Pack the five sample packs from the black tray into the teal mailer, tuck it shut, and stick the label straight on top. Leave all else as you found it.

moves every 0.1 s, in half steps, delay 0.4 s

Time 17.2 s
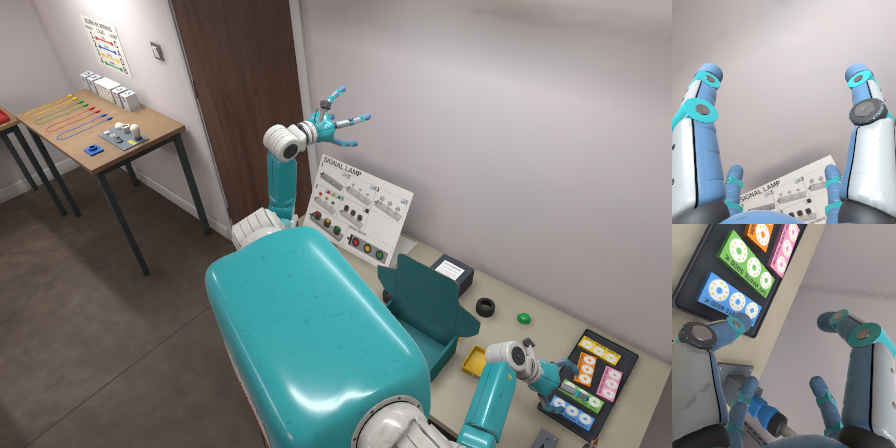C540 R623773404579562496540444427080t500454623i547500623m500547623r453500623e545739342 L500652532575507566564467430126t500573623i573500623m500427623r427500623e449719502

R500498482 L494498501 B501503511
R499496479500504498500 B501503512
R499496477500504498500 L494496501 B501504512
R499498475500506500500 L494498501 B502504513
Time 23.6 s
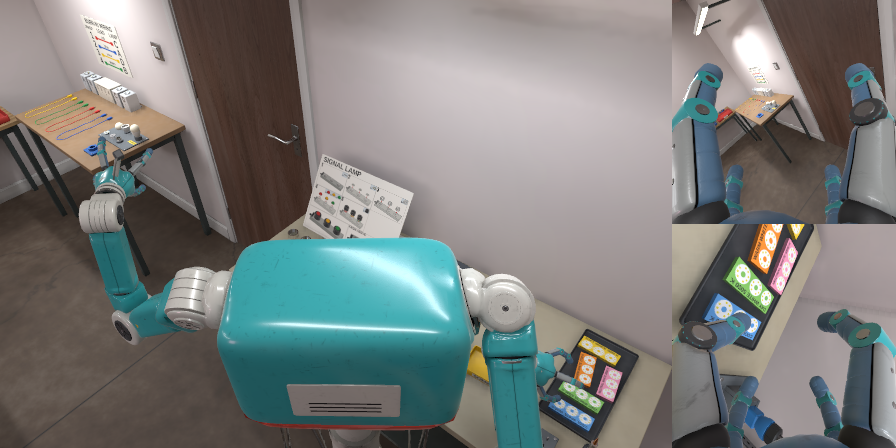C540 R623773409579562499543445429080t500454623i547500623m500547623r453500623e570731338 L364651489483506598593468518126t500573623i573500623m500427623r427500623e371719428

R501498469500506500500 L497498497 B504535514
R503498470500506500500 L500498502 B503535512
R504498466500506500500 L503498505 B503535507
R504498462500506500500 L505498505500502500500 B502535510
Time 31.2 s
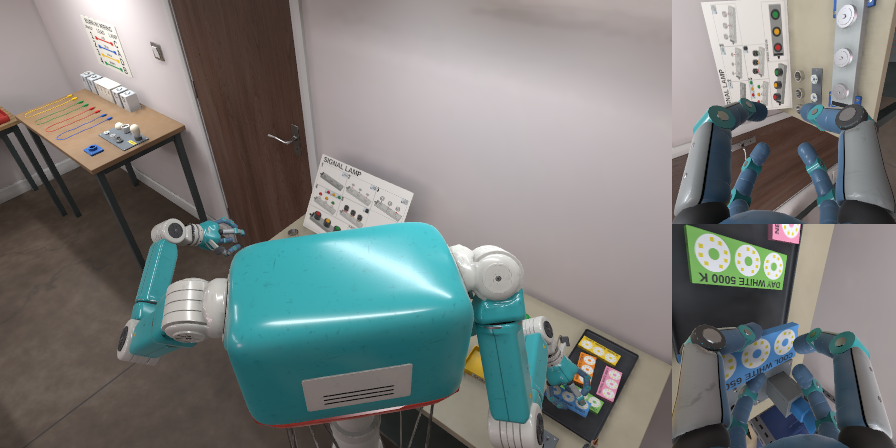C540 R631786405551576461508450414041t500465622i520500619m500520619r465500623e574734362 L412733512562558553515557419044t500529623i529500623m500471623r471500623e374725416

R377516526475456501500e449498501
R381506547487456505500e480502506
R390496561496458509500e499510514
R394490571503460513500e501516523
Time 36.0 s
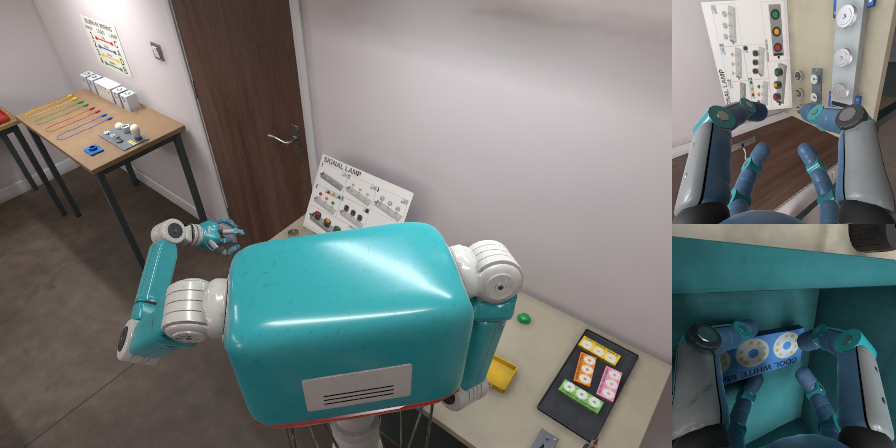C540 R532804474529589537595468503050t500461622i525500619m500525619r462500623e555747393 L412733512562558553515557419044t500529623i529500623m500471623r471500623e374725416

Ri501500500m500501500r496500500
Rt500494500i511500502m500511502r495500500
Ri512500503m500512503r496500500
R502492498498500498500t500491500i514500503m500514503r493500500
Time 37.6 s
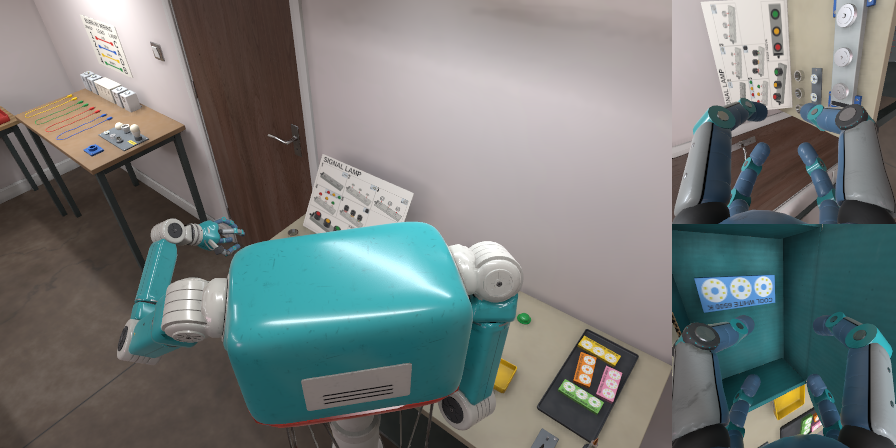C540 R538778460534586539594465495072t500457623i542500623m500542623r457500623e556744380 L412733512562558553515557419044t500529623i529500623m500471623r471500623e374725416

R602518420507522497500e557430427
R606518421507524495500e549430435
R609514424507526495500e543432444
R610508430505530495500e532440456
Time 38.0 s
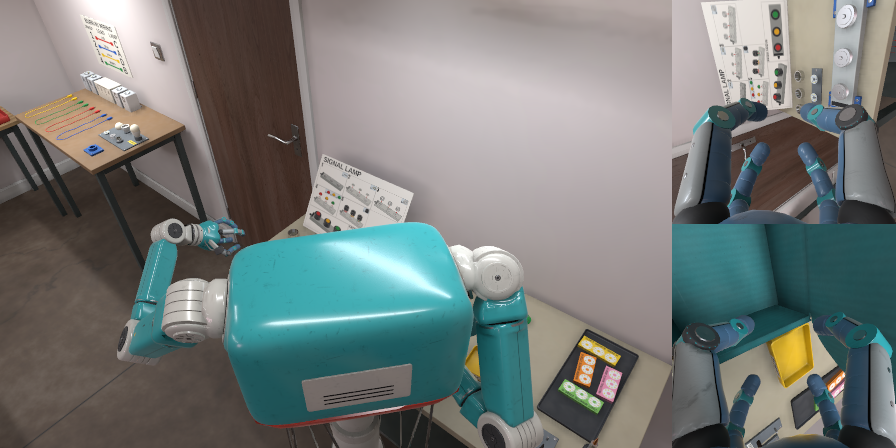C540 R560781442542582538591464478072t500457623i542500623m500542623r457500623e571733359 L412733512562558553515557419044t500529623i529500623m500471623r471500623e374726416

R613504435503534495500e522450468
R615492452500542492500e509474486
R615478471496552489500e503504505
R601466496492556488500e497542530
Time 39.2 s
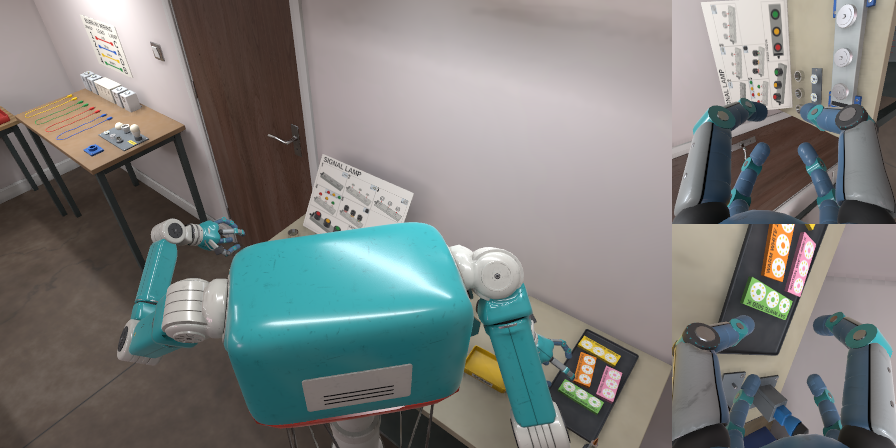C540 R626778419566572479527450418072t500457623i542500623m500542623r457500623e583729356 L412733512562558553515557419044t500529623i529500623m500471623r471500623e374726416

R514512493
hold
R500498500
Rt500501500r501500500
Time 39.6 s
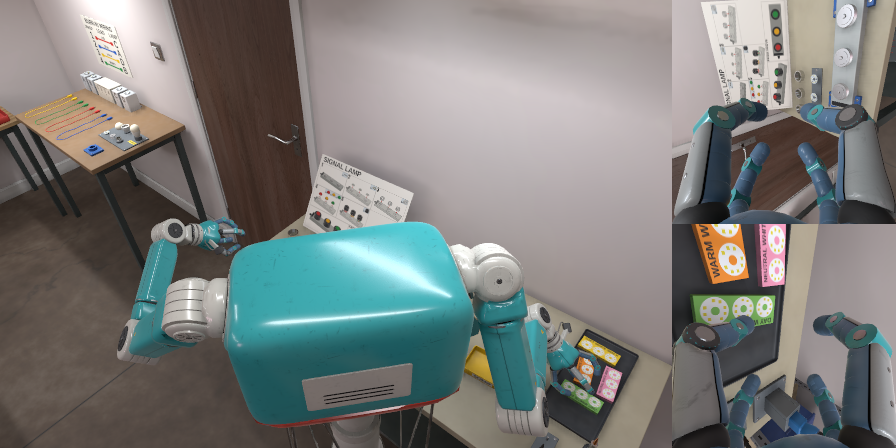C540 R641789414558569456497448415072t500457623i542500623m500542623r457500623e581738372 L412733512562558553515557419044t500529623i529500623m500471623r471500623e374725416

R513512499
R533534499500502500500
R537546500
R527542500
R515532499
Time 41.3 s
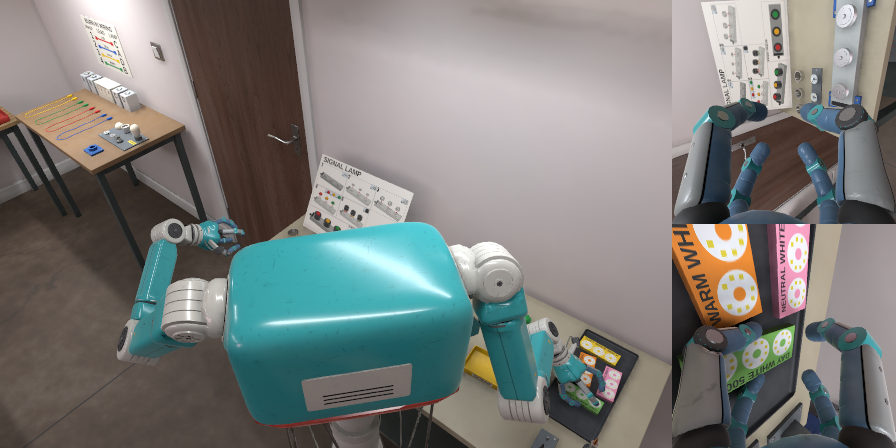C540 R649804414558568455494448415054t500465624i532500623m500532623r463500623e585741380 L412733512562558553515557420044t500529623i529500623m500471623r471500623e374725416

R496486501i495500498m500495498
R493460503500498502500
R478428505498492500500
R455406510494482499500e487486456
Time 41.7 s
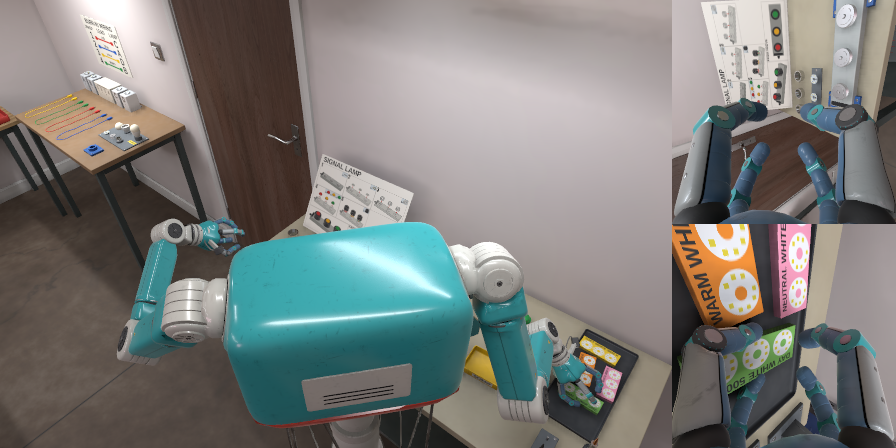C540 R648804414558568455494448415045t500466623i524500620m500524620r464500623e585741380 L412733512562558553515557419044t500529623i529500623m500471623r471500623e374725416

R429402515492472498500
R410414517490464498500e449486452
R398442506494458488500
R394476489503454478500
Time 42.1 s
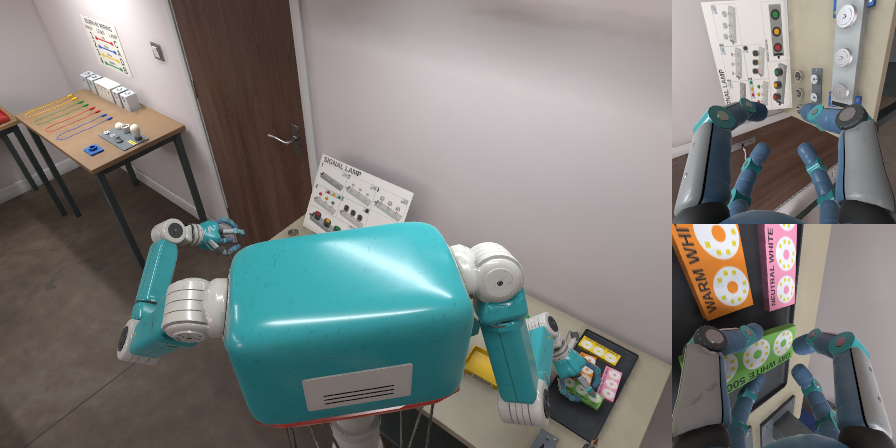C540 R646796415559568456497448415040t500466623i519500619m500519619r464500623e583740376 L412733512562558553515557419044t500529623i529500623m500471623r471500623e374725416

R395506476512452474500e437438406
R399528475518454475500e456436421
R394528497513452489500e473450445
R385510528503450503500e487468468
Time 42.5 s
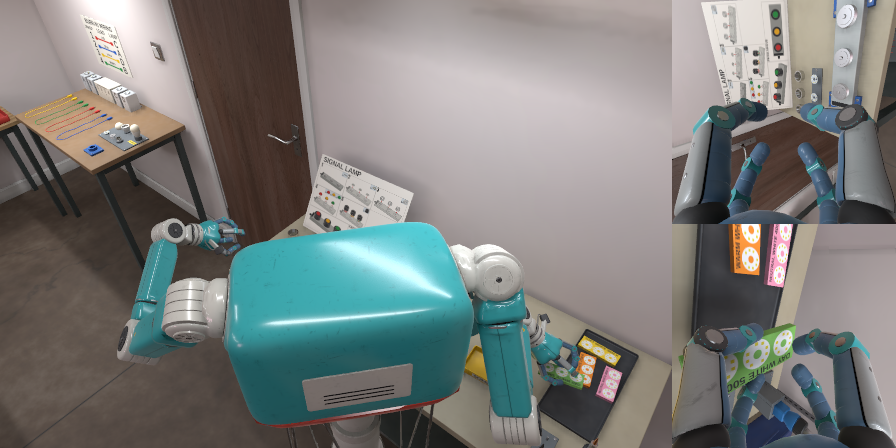C540 R629778418571564469515444419040t500466623i519500619m500519619r464500623e574736364 L412733512562558553515557419044t500529623i529500623m500471623r471500623e374725416

R387492548493450513500e508488490
R388482559486452517500e516502502
R391478564483452521500e507514514
R393476566481454520500e495522521
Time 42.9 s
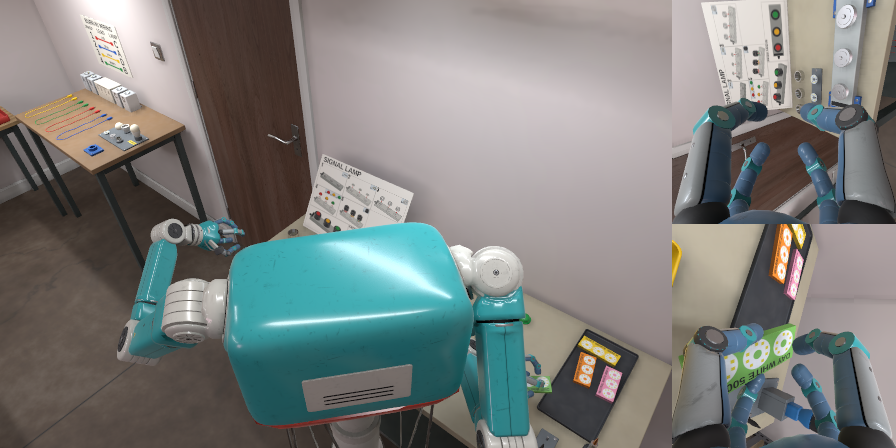C540 R606782415585553504536448422040t500467623i519500619m500519619r464500623e564723347 L412733511562558553515557420044t500529623i529500623m500471623r471500623e374725416

R392474572481454522500t500511497i501500501m500501501r518501495e488532534
R395476575480454524500e484540546
R399482576479454522500e481548559
R402488581479456522500e475554574
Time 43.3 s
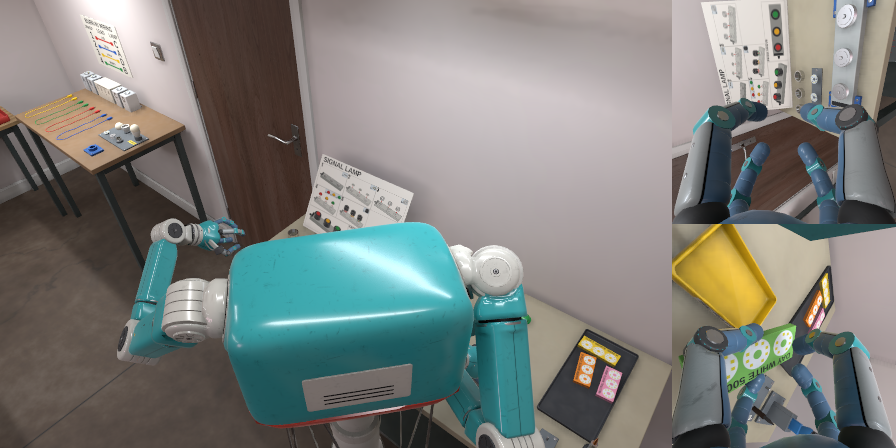C540 R581779428572563528566449445040t500467623i519500619m500519619r464500623e565723347 L412733512562558553515557420044t500529623i529500623m500471623r471500623e374725416

R423502577483462519500e465546572
R452522569488472516500r518501495e474534562
R478524544492484508500r518501495
R494510519497492503500r518501495
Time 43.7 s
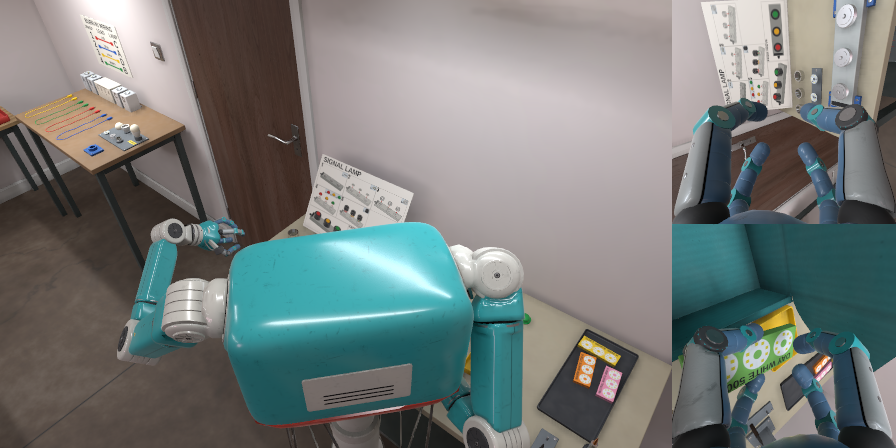C540 R558775443549578538587455479040t500466623i520500619m500520619r464500623e561731356 L412733512562558553515557420044t500529623i529500623m500471623r471500623e374725416

Rr518502495
Rr518502495
Rr518502495
R504520501500502502500r518502495
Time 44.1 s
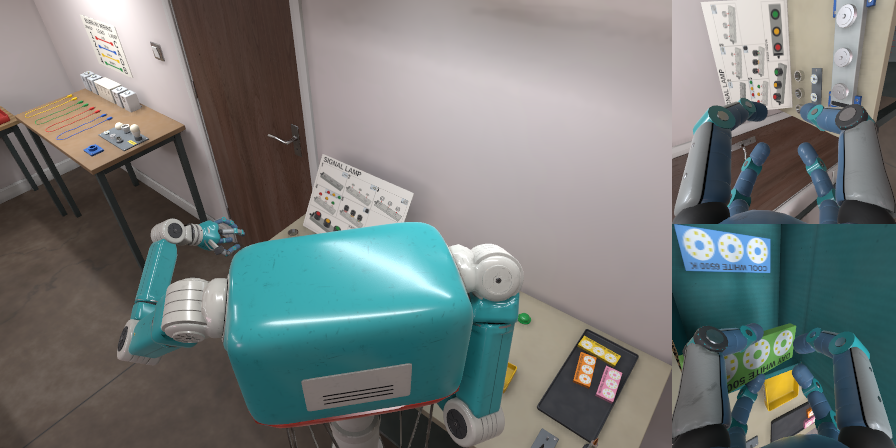C540 R545778457532586539593464503041t500466623i520500619m500520619r464500623e556739370 L412733512562558553515557419044t500529623i529500623m500471623r471500623e374725416

R507554504497502503500r518502495
R509574506r518502495
R511578507498500502500r518502495
R507566504497500503500r518502495e515510516
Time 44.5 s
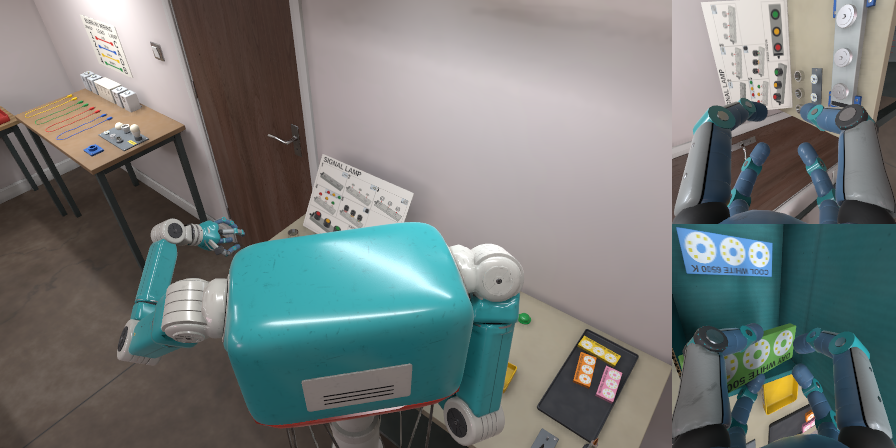C540 R545778458531587539593464504041t500466623i520500619m500520619r464500623e556739370 L412733512562558553515557420044t500529623i529500623m500471623r471500623e374725416

R503550503r518502495e511508515
R502538500r518502495e506504510
R502532498t500510497r517502495e502502509
R500522498500500500500t500505499r508501498e503502507
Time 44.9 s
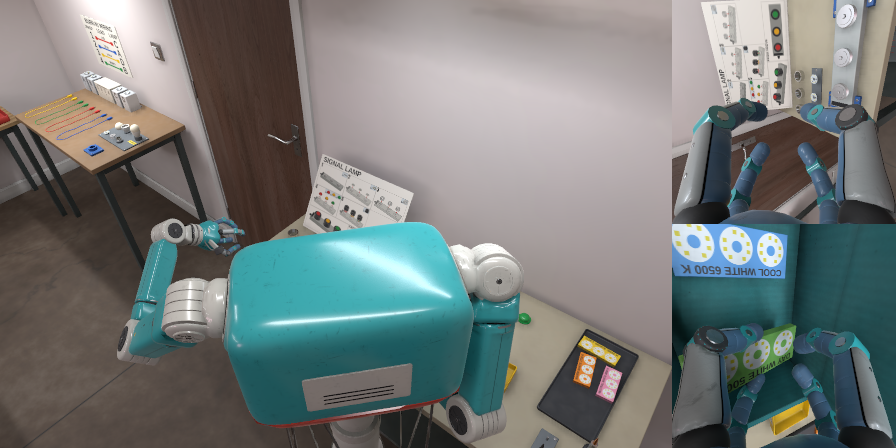C540 R547793459530588537594466504041t500466623i520500619m500520619r464500623e558740372 L412733512562558553515557419044t500529623i529500623m500471623r471500623e374725416

R500510500t500499500r499500500
R500502500t500499500i502500500m500502500r498500500
Rt500498500i503500500m500503500r498500500
Rt500497500i505500500m500505500r497500500
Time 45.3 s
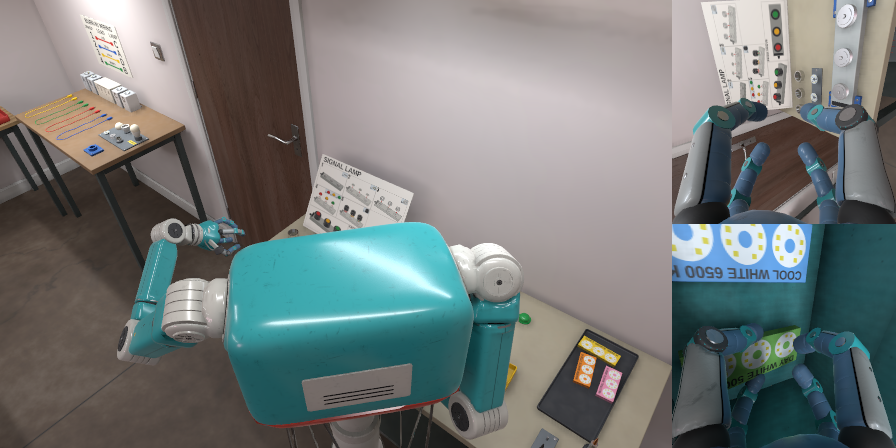C540 R547802459529588537594467504041t500466623i520500619m500520619r464500623e560742374 L412733512562558553515557420044t500529623i529500623m500471623r471500623e374725416

R500500498t500497500
Rt500499500i501500500m500501500r498500500
Rt500495500i510500502m500510502r494500500
Rt500494500i512500503m500512503r493500501
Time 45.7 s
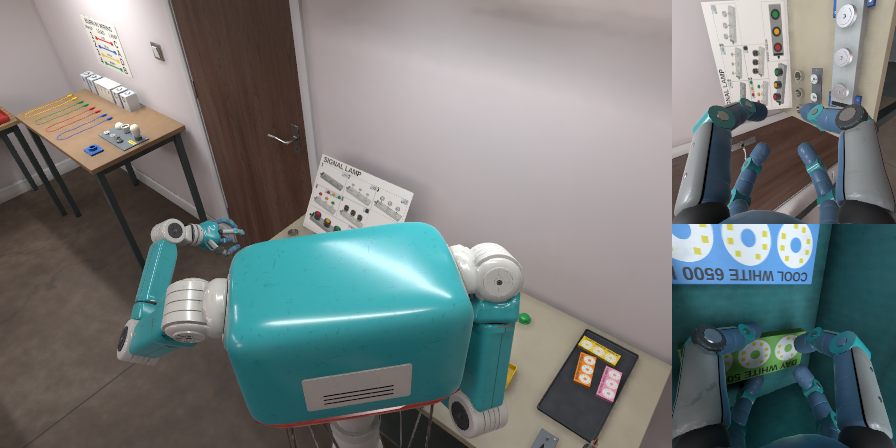C540 R547804460529588537594467504044t500464623i522500619m500522619r462500623e560742375 L412733512562558553515557420044t500529623i529500623m500471623r471500623e374725416

Rt500493500i512500503m500512503r493500501
hold
R502490498t500491501i507500501m500507501r489500501
R503472503t500492501i504500501m500504501r490500501
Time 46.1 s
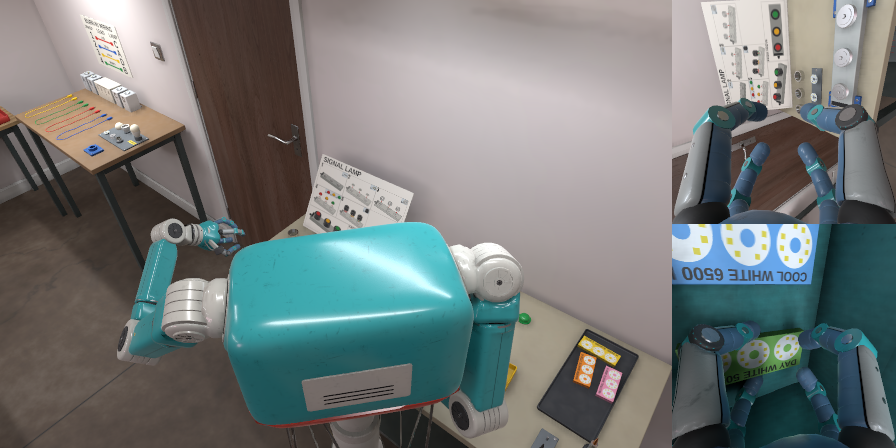C540 R547804460529588537594467504053t500463623i529500621m500529621r460500623e560742375 L412733512562558553515557419044t500529623i529500623m500471623r471500623e374725416

R500444502500500498500t500497500i505500500m500505500r494500500
R491420494503500497500t500503500i503500500r503500500
R485406484503500497500t500504500r506500500e487488477
R483400476503500497500e487486475
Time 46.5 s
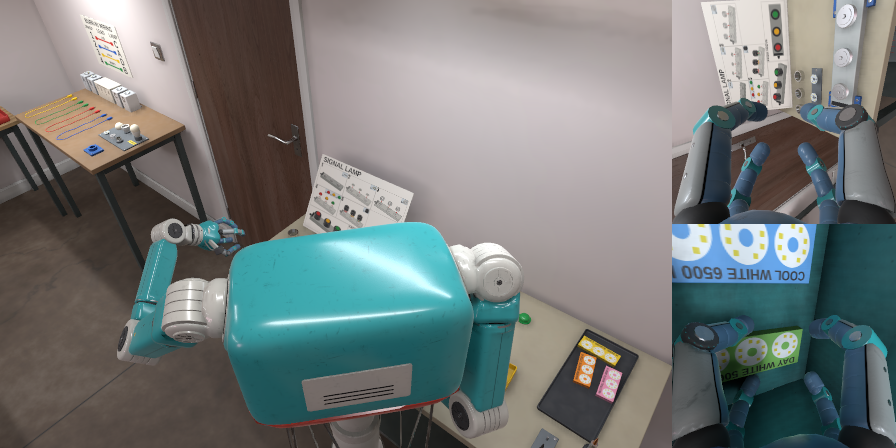C540 R547802460529588536594467504071t500455623i539500623m500539623r453500624e560742374 L412733512562558553515557419044t500529623i529500623m500471623r471500623e374725416

R509420459511494488500r504500499e520476449
R552454432522486476500e571452411
R586486417529482470500e611428396
R600506418534480467500e621412408
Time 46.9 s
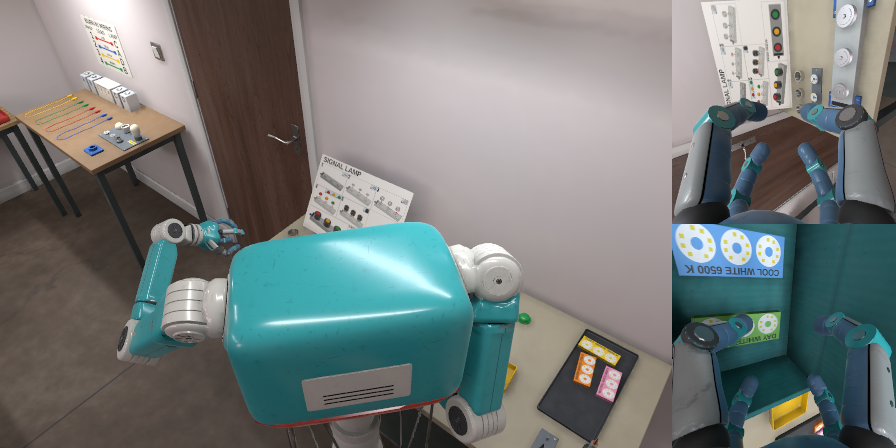C540 R545785458531587538594465504073t500456623i542500623m500543623r454500624e558740371 L412733512562558553515557420044t500529623i529500623m500471623r471500623e374725416

R605516425534478467500e613410433
R606522429532478466500e600416455
R611522435530480468500e585432478
R616518440527482469500e575448496
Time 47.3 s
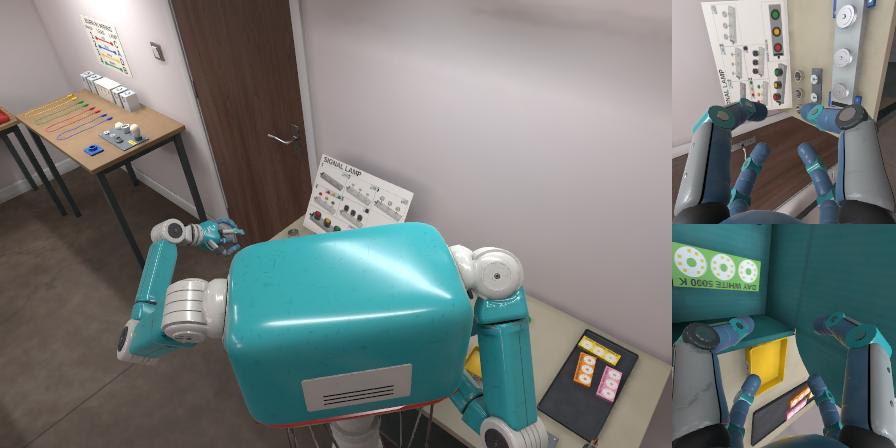C540 R558777444540573555586449505073t500457623i543500623m500543623r457500623e571730355 L412733511562558553515557420044t500529623i529500623m500471623r471500623e374726416

R624508452522488474500
R624498468515496479500
R623484491505508487500
R617468516491520496500
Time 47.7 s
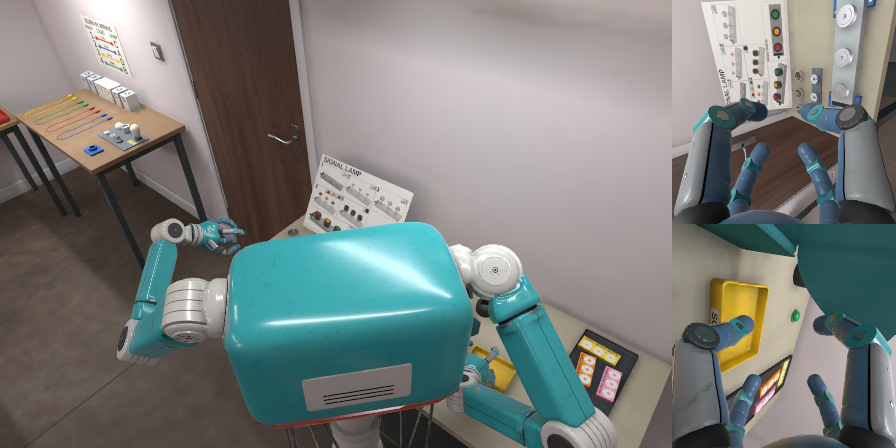C540 R582781430545547576570429503073t500457623i543500623m500543623r457500623e593713345 L412733512562558553515557419044t500529623i529500623m500471623r471500623e374725416

R609462535480528506500
R597464544476530515500e527476508
R596474546477528521500
R603500533482524527500
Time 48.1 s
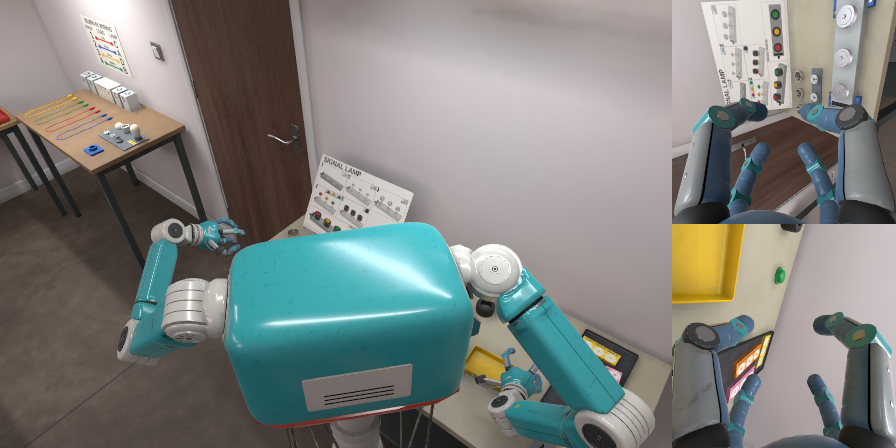C540 R609780426550535579560420497073t500457623i543500623m500543623r457500623e606704347 L412733512562558553515557420044t500529623i529500623m500471623r471500623e374725416

R613524519489518530500e566466552
R612542505497512532500e539482535
R598550493502508529500e500514508
R575546486505504524500e480534496
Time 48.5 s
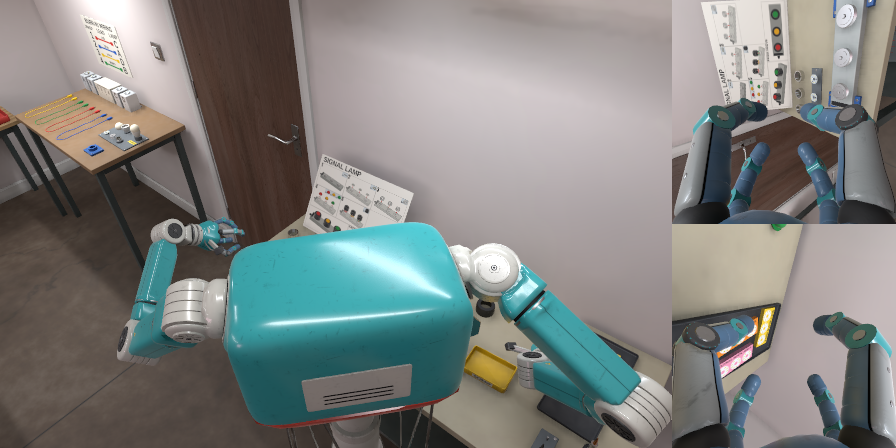C540 R631775434559553561569427497073t500457623i543500623m500543623r457500623e614697350 L412733512562558553515557420044t500529623i529500623m500471623r471500623e374726416

R550534487505500515500e480532496
R525518491
R507504497502500502500
hold
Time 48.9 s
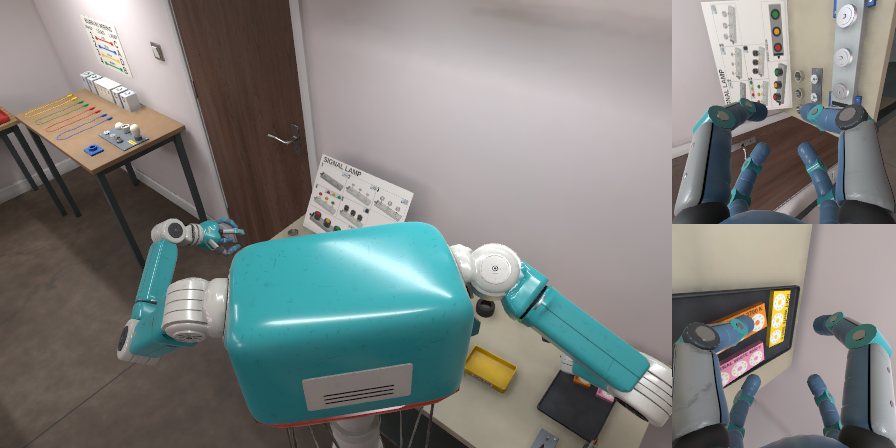C540 R653785435550567555582444493073t500457623i543500623m500543623r457500623e621695357 L412733512562558553515557419044t500529623i529500623m500471623r471500623e374725416

hold
R503524515
R506548528
R506550528
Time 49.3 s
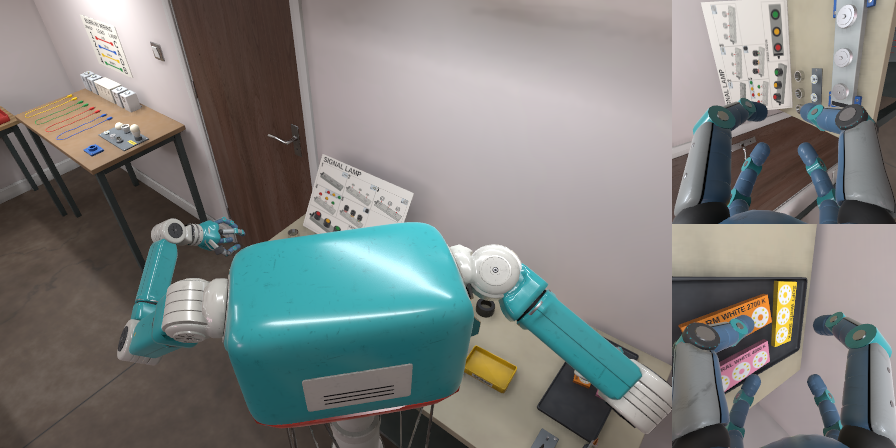C540 R658789434546568556585448492073t500457623i543500623m500543623r457500623e619699356 L412733512562558553515557419044t500529623i529500623m500471623r471500623e374726416

R505538515
R501530504
R500526500
R500518498500502498500
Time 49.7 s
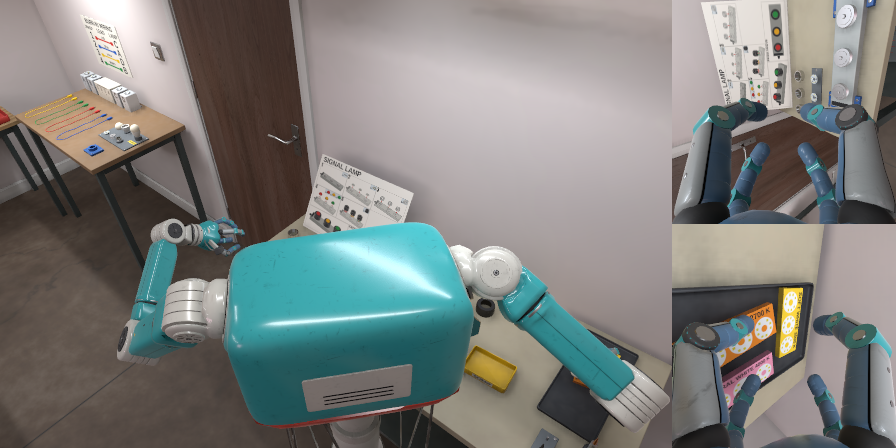C540 R659796438546568557585448493073t500457623i543500623m500543623r457500623e618705359 L412733512562558553515557420044t500529623i529500623m500471623r471500623e374726416

R500510500t500504500i496500500m500496500r504500500
R498506498t500505500i495500500m500495500r505500500
R501506496t500508500i491500500m500491500r509500500
R501504494t500512500i488500500m500488500r512500500
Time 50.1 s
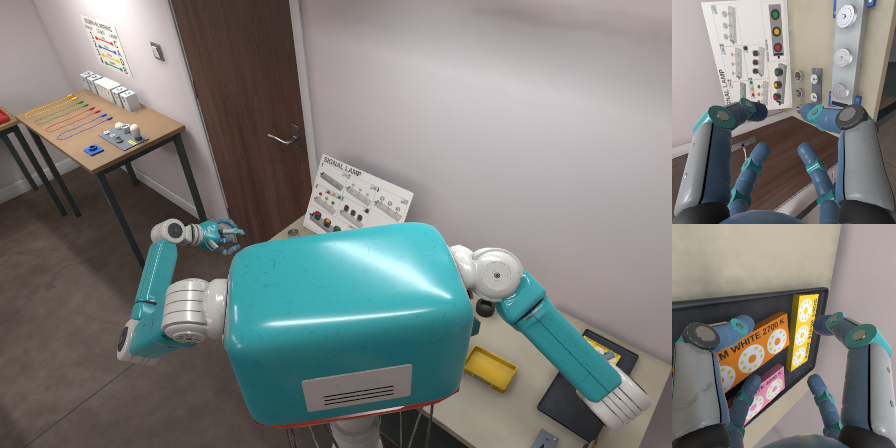C540 R659803439546568556585448493073t500457623i543500623m500543623r457500623e615712363 L412733511562558553515557420044t500529623i529500623m500471623r471500623e374725416

R499504494t500499500i488500500m500488500r499500500
R499504496t500502499i498500499m500498499r503500499
Rt500506498i495500498m500495498r510500498
Rt500511497i490500496m500491496r517500496
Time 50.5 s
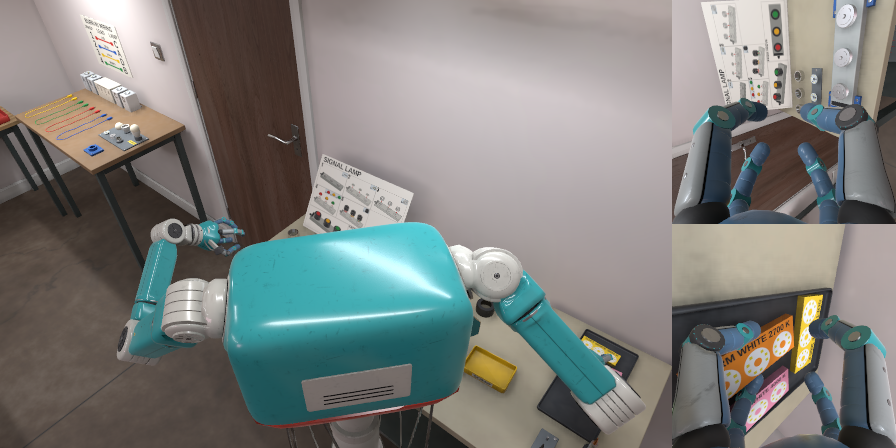C540 R659804439547568556585448492059t500464623i536500623m500537623r462500623e613715363 L412733512562558553515557420044t500529623i529500623m500471623r471500623e374725416

Rt500512497i489500496m500489496r518500496
R498498498
R495476497m500497499e520472494
R487446495496502499500i499500500e531446482
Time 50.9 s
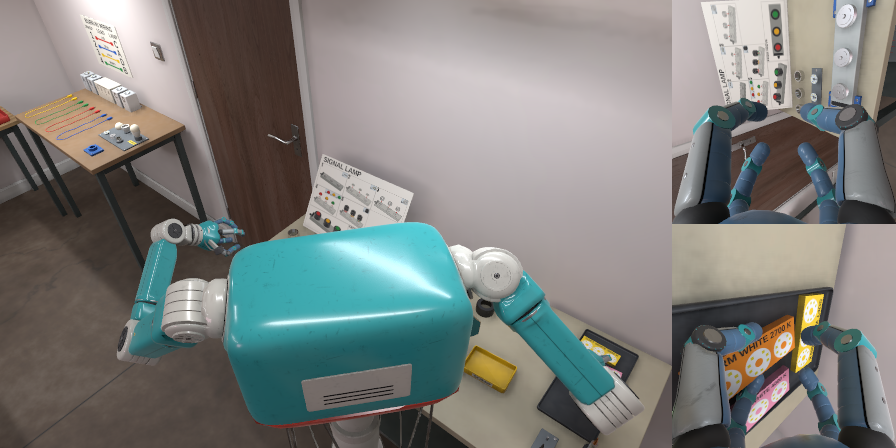C540 R659804439547568556585448492050t500466623i528500622m500529622r463500623e613715363 L412733512562558553515557420044t500529623i529500623m500471623r471500623e374726416

R466420488493508496500e531428472
R437412480487516493500e522428468
R412420470482522490500e503454470
R396436462478526489500e480490471
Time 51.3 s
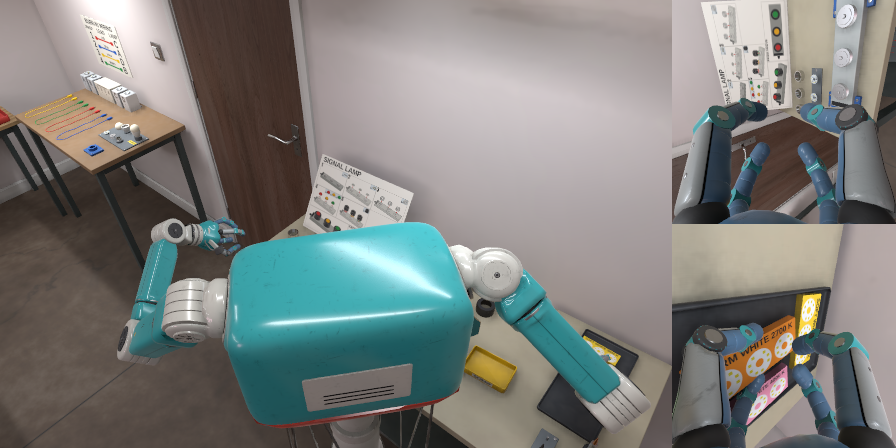C540 R658801438548568556585447492040t500466623i519500619m500520619r463500623e614713362 L412733512562558553515557419044t500529623i529500623m500471623r471500623e374726416

R387454454475530484500e456532476
R385474447472534479500e434570485
R388500442471536475500e413596497
R389518444471536475500e399604510
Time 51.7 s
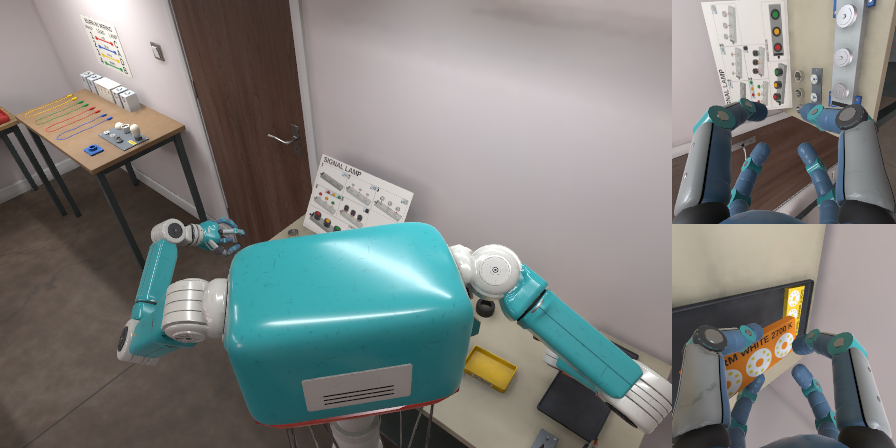C540 R644784433558570542580442487040t500466623i519500619m500520619r463500623e619699356 L412733512562558553515557420044t500529623i529500623m500471623r471500623e374725416

R381524463476530480500e398598524
R377520489482520488500e390584526
R377508518492510500500e367564515
R378496540500502508500e348544509
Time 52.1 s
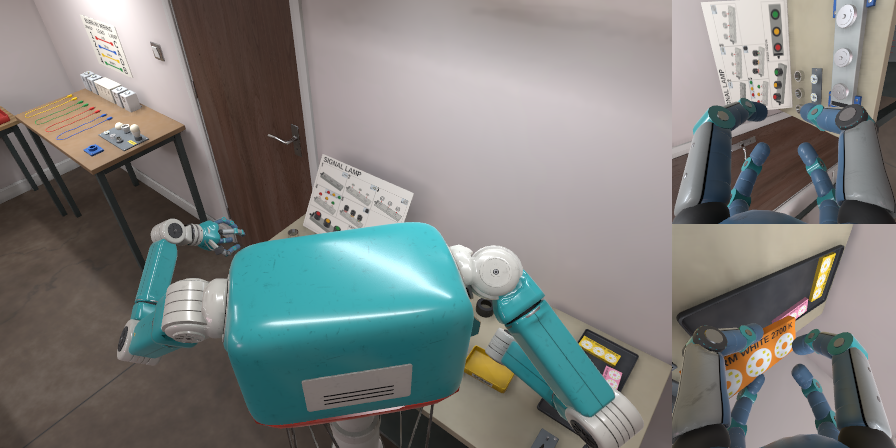C540 R620780420575565511566427482040t500466623i519500619m500520619r463500623e606711352 L412733512562558553515557419044t500529623i529500623m500471623r471500623e374725416

R385488554505496513500e360526514
R391484564508490518500e402520525
R396480569512488521500e449524538
R399478574514488522500e477530548
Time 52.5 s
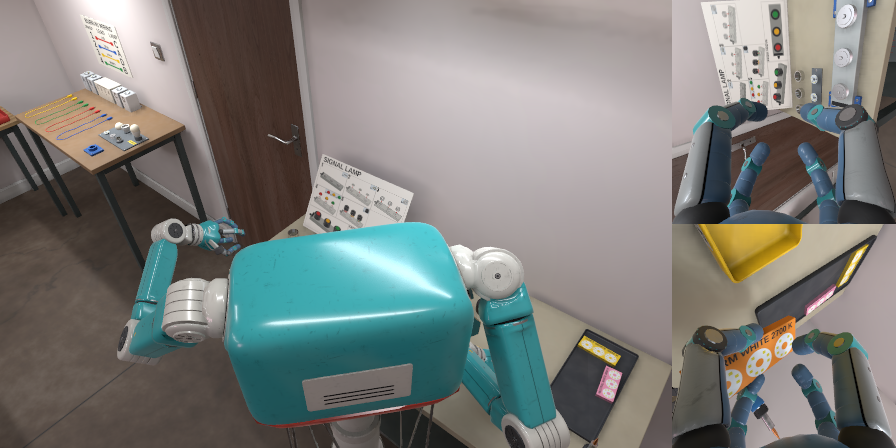C540 R594783419578562495560422482040t500466623i519500619m500520619r463500623e581729356 L412733512562558553515557419044t500529623i529500623m500471623r471500623e374725416

R399478576516486522500e485532558
R401478576515486524500e486532562
R402480579515486524500e484532570
R406484581513486523500e483528576
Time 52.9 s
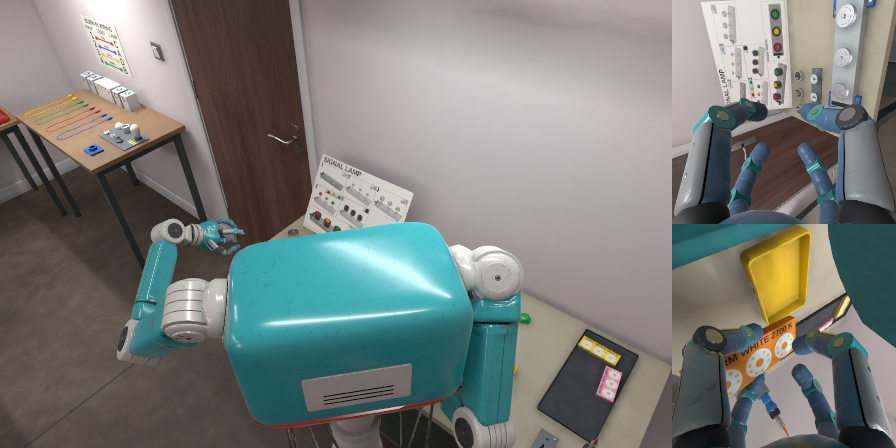C540 R570780433569572505571432482040t500466623i519500619m500520619r463500623e559735361 L412733512562558553515557419044t500529623i529500623m500471623r471500623e374725416

R409490586513484523500e484524580
R415498586515486524500e481518576
R440514575512490519500e485512558
R468524560507492514500
